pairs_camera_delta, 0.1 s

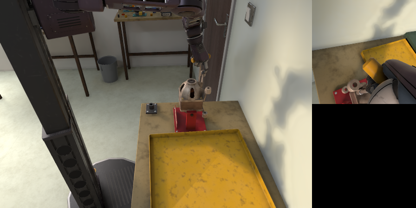R 195 -176 1000, -5 49 87, 54 74 -39, 55, tips 11 -11 103, 18 35 55, 3 80 105, -7 30 52, -16 27 51. Base. Camera 767, -4 -78 -62

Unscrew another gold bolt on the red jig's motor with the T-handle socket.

position x=-1 y=+0 z=+0 rotation rx=-0.1 ry=-1.4 rz=-1.1 grip=+1 thumb thumb_x=+0 thumb_y=+0 thumb_z=+0 index index_x=+0 index_y=+2 index_z=-3 middle middle_x=+1 middle_y=+0 middle_z=+0 ring ring_x=+0 ring_y=+3 ring_z=-2 little little_x=+1 little_y=+0 little_z=-1 | base forward=+0 left=+0 turn_left=+0.0
